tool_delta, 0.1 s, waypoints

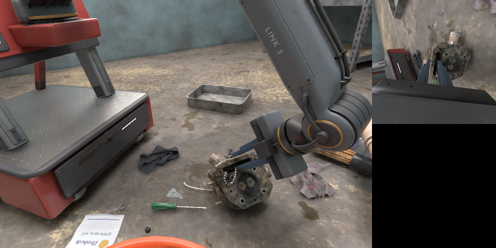R 115 369 474, -37 71 60, 30 70 -64, 24. Camera 509, -3 47 88, 100 7 0

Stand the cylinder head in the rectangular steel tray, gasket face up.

R520496496500500500500
